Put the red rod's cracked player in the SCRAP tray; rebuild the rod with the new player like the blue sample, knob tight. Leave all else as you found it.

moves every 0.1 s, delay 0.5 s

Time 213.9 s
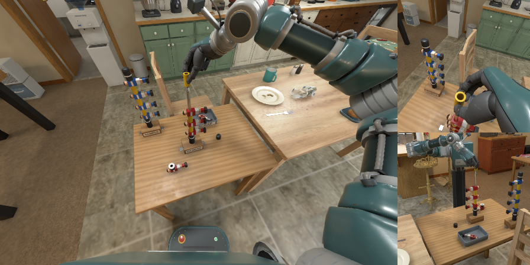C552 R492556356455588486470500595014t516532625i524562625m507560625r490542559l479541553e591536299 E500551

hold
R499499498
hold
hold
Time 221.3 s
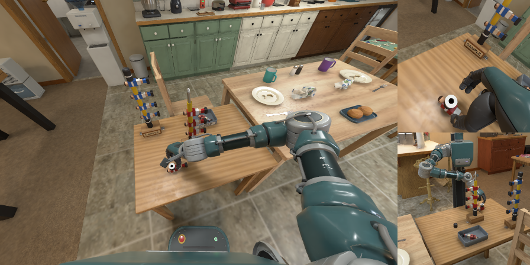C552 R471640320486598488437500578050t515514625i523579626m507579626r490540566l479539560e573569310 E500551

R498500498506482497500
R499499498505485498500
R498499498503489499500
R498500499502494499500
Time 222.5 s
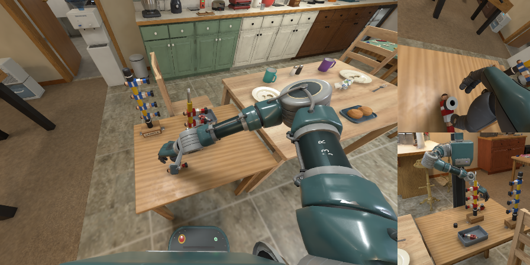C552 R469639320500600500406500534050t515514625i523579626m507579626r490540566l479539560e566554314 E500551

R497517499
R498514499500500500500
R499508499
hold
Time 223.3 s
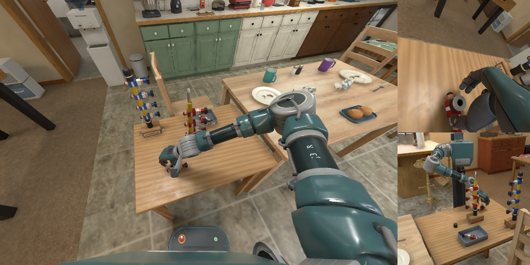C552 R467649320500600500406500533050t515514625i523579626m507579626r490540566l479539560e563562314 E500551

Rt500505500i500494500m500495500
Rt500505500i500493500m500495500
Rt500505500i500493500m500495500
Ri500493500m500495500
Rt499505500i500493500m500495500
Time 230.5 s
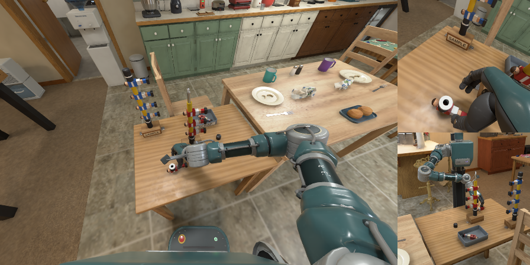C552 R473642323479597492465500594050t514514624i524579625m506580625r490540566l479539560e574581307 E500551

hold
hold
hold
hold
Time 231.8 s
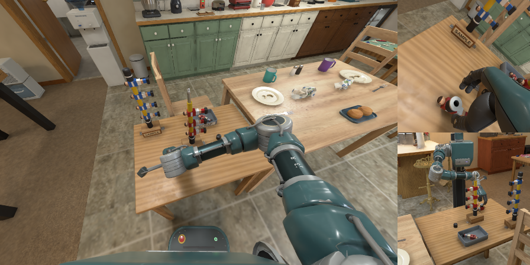C552 R468647320500600500466500594050t514514624i524579625m506580625r490540566l479539560e557581312 E500551

hold
Rt501505500i500495500m500495500
hold
Ri500495500m500495500
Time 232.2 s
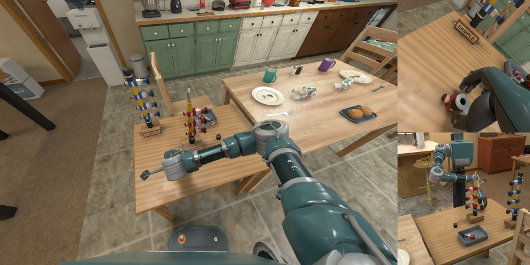C552 R468652320500600500466500594050t514514624i524579625m506580625r490540566l479539560e557584311 E500551

Rt500504500i500495500m500495500
Ri500495500m500495500
Rt500503500i500495500m500495500
Rt500503500i500495500m500495500
Rt500503500i500495500m500495500
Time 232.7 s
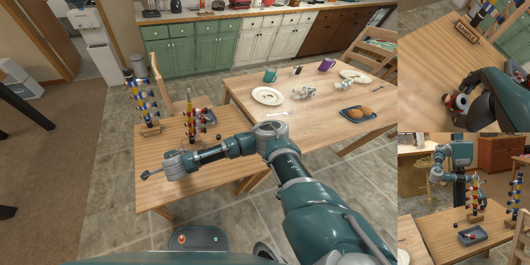C552 R468652320500600500466500594041t515519624i524575625m506575625r490540566l479539560e557584311 E500551

Rt500503500i500495500m500495500
Rt500503500i500495500m500495500
Rt500504500i500495500m500495500
Ri500495500m500495500
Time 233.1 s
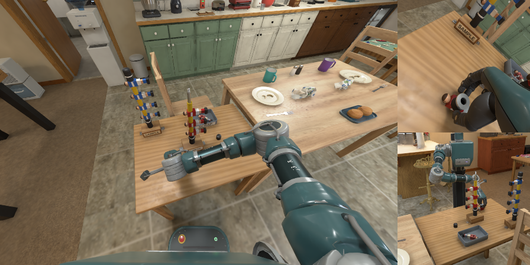C552 R468652320500600500466500594032t515522624i524569625m506569625r490540566l479539560e557584311 E500551

Rt500499500i500499500m500495500
Rm500494500
Rt500505499i499497499m500499499r500500499
Rt500507499r500500497l500500498
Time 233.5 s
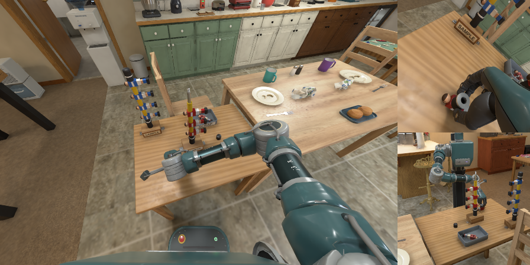C552 R468652320500600500466500594023t515525624i524563626m506563626r490540566l479539560e557584311 E500551

Ri499496499
Rm500499499r500500497l500500497
Rr500500497
Rr500501498l500501498
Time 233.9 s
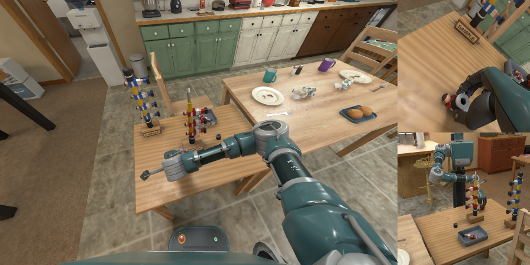C552 R468652320500600500466500594021t515524624i524562625m506559626r490540566l479539560e557584311 E500551

hold
hold
hold
hold
hold
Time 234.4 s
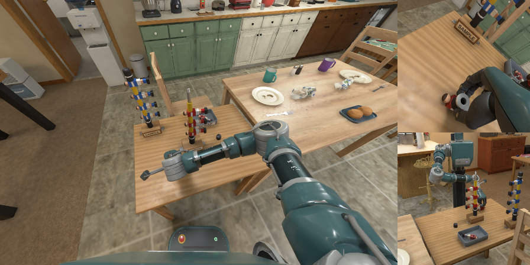C552 R468652320500600500466500594020t515526624i524562626m506560625r490541561l479540556e557584311 E500551

hold
R498500501
R498500502
R498500502
Rt502505499r499501499
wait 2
R499500499500499500500t501503500i500498500m500499500
R499500499500498500500t499500500i500499500m500501500r501499500e501497501
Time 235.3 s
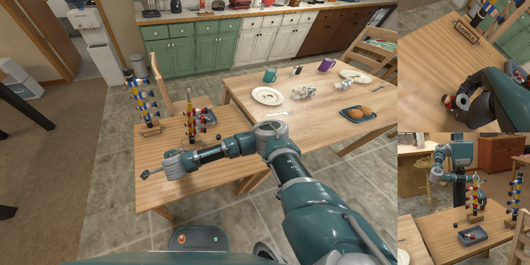C552 R468652321500600500466500594020t514526624i524561626m506560625r490541561l479540555e556584311 E500551

R499499499500499500500t499499500i500501500e500495502
R499499499500501500500t499498500i500502500m500502500
R499499499500500500500t500498500i500503500m500503500
R499498499t500497500i500503500m500503500
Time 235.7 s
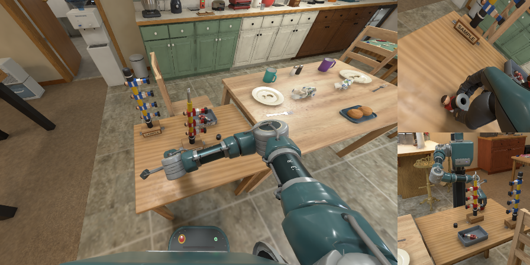C552 R468652321500600500466500594020t515526624i524562626m506560625r490542561l478540555e556584311 E500551

R500490499t501492500i500511500m500512500r500500502l500500501
R500481499t501489500i500514499m500515500l500499502
R499476500500501500500t501492500m500513500l501499503
R499478500t500497500r499500502
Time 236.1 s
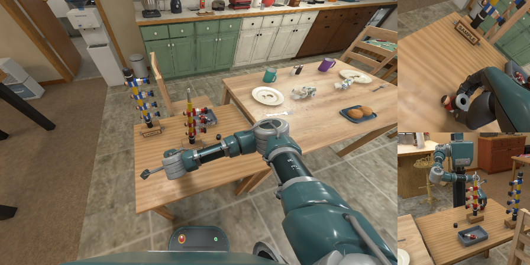C552 R468651321500600500465500594024t514524624i524563626m506562625r491541561l478540555e556583311 E500551

R499487499500501500500t500501500l500500502
Rr500500502
Rr500500502l500500501
hold
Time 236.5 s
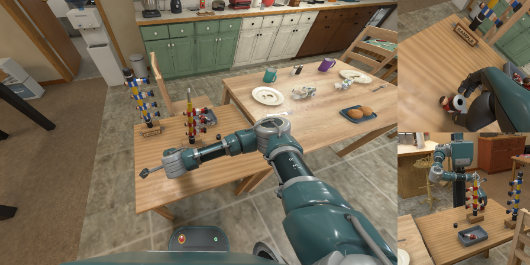C552 R468646321500600500464500593045t515515624i524575625m507575625r491541563l478540557e557580312 E500551

R500500499
R505498501499500504500
R510497503497500508500e527496495
R515497505495500513500
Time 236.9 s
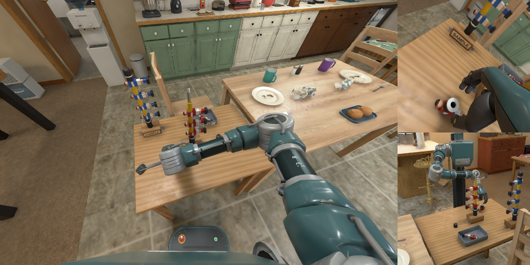C552 R468642321500600500466500594049t515515624i524579625m507579625r490540565l478539559e557578313 E500551

R515498505494500516500
R514502505494500517500
R512506505494500516500
R510509503495500514500
R508507503496500510500
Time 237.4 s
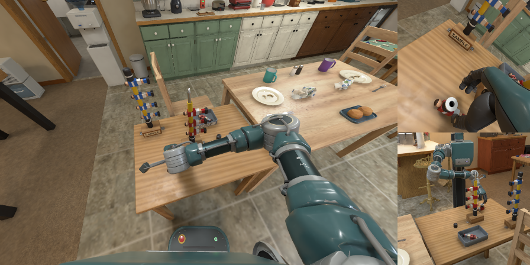C552 R470641322492600497465500594049t515515624i524579625m507579625r490540566l479539559e566578310 E500551

R504504501498500506500
hold
hold
hold
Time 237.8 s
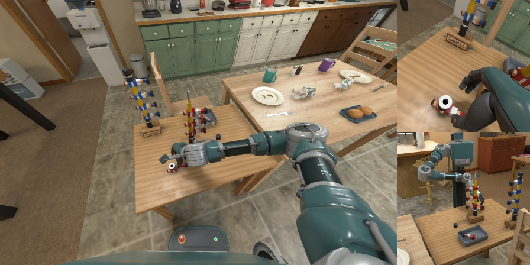C552 R475642324470595489465500594049t515515624i524579625m507579625r490540566l479539559e582582302 E500551

R495509497t500505500i500495500m500495500
R490518495500500499500
R486525494t500505500m500495500e484516502
R485525494501501499500t500504500i500496500m500495500e483517501
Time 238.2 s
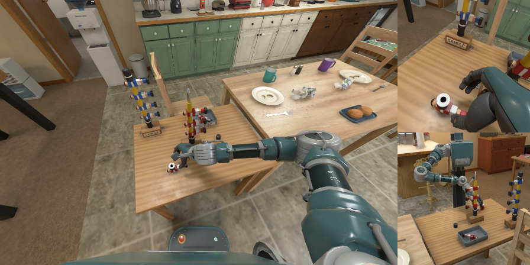C552 R477644324463592486465500594049t515515624i524579625m507579625r490540566l479539559e584583300 E500551

R487523494t500504500i500496500m500495500
R489518495t500504500i500496500m500495500
R494510497t500504500i500496500m500495500
Rt500505500i500496500m500495500
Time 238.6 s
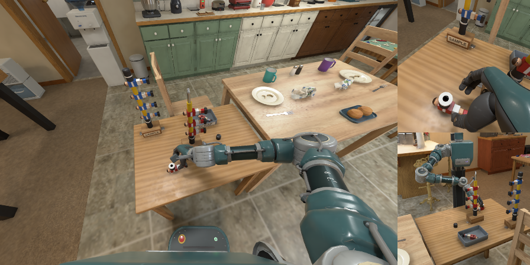C552 R474649323463592486465500594041t515519624i524574625m507574625r490540566l479539559e581587300 E500551

Rt500505500i500496500m500495500
Rt500505500i500496500m500495500
Rt500505500i500496500m500495500
Rt499500500i500496501m499500500
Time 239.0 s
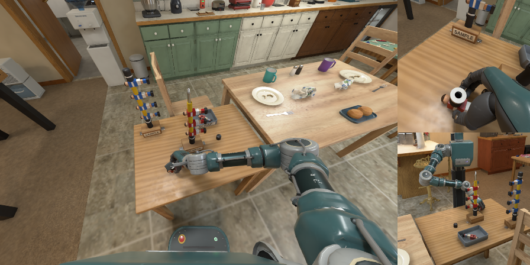C552 R469658321464592487466500594031t515523625i524570625m506569625r490540566l479539559e576593300 E500551

Ri500496501m500501500
Rt500504499i499500500m500498499
Rt501510498i499499499m500495499r500500499l500500499
Rt502515497i499497498m500493498r500500497l501500497
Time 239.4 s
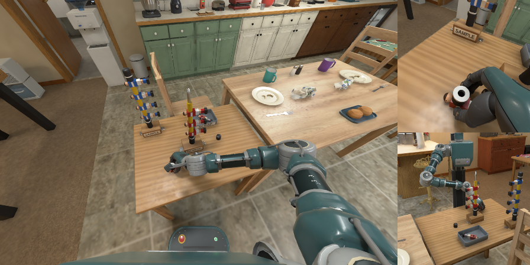C552 R469658321464592487466500594022t515528625i524566625m506564625r490540566l479539559e576593300 E500551

R499498500t501515496i499494498m500492497
R499487500r500500497
R500473500501500500500i499493498r500500497l501500497
R502461501502501500500e507479508
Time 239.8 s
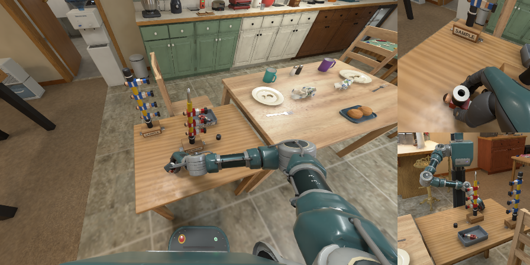C552 R469658321464592487466500594021t515528625i524563626m506563626r490540566l479539559e576593300 E500551

R504455502501502500500r500500497e508474509
R506449505500503500500r500501497l500500498e509471508
R508447507500504500500e510468507
R510446509500504500500e510465506
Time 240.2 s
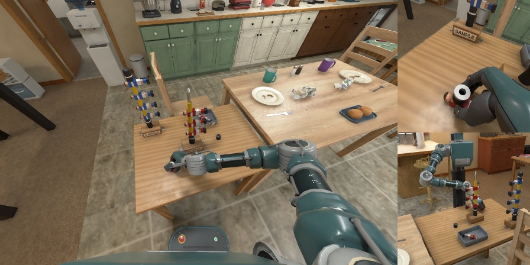C552 R469654322464592487466500594018t516530625i524564625m507563626r490540562l479539557e577591300 E500551

R510446509500505500500r499501498l500501498e509465505
R510446509500505500500
R510446509500505499500
R511446510500504499500r500501499l500501499
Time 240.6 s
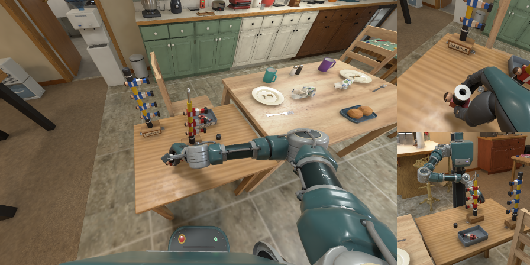C552 R472635323463592490469498595018t516530625i524563625m507563626r490541559l479539554e581579304 E500551

R511447510e511466497
R511447510500501500500e511466496
R512447511
R513447511
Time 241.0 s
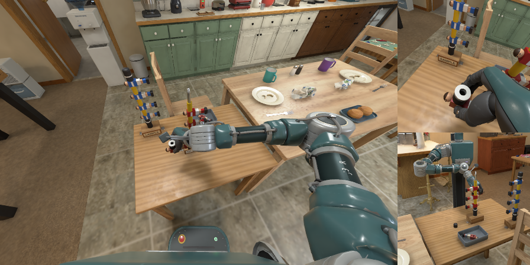C552 R476612327462592492476498597018t516530625i524563625m507563626r490542557l479540552e584565305 E500551

R513447512500498500500
R513448515500497500500e509475491
R513451519500497500500e504477493
R512457529500497500500e501486497
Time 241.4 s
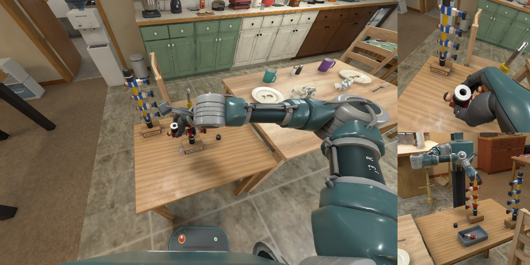C552 R481590332462592494480498598018t516530625i524563625m507563626r490542556l478541551e588552304 E500551

R511467537500496500500e496491501
R509478539500496500500
R506488534501497500500
R503502522501498500500
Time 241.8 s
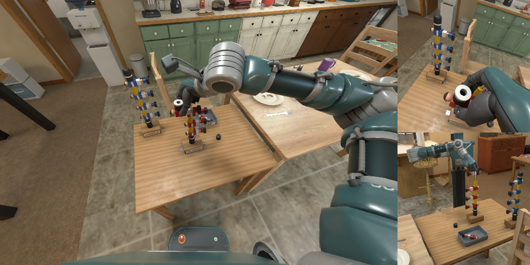C552 R487568338462592493477498597018t516530625i524563625m507563626r490542556l478541551e591542300 E500551

R501512510
R500511502
Rm499491496r500501500l500501500
R499501499500500500500
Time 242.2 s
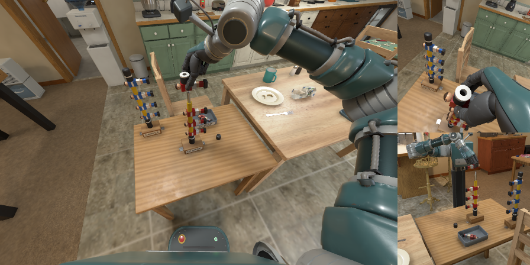C552 R492556352462592490472499596018t516530625i524563625m507563626r490542556l478541551e589539301 E500551

hold
R499500499
hold
R499501497503498498500
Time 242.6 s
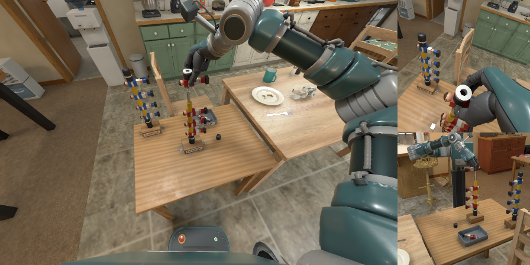C552 R493559357462592491471498596018t516530625i524563625m507563626r490542556l478541551e589542302 E500551

R499503496505497496500
R499504496504498497500
R499505498502499499500
R499506499
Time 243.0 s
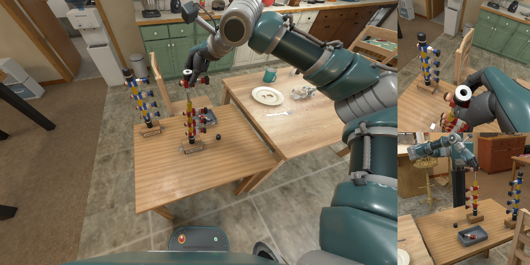C552 R493559357462592490471498596018t516530625i524563625m506562625r490543556l478542551e589542302 E500551

R499505499
R498505498
R498505498
R499505499
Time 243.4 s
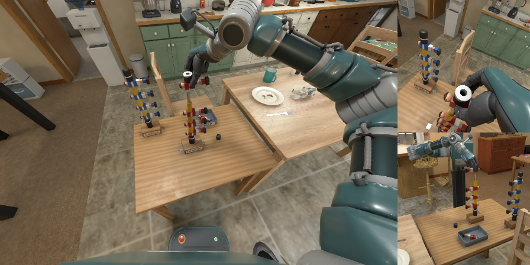C552 R493561356466594494468494595018t516530625i524563625m506562625r490543556l478542551e590542302 E500551

R499505499
R499506499
R499505499
R499503499
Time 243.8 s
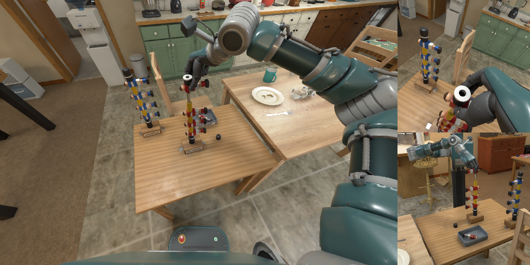C552 R493564356466594494468494594018t516530625i524563625m506562625r490543556l478542551e590544302 E500551

hold
hold
hold
R499504499
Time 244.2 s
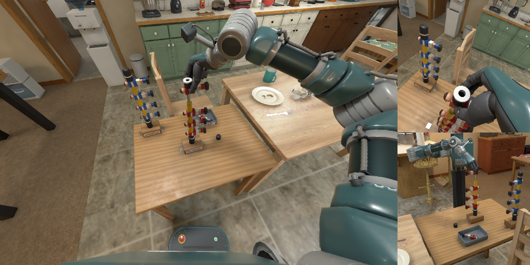C552 R493566356466594494468494594018t516530625i524563625m506562625r490543556l478542551e590545301 E500551

R499508498
R499511498
R499511499
R499512499
R499511498
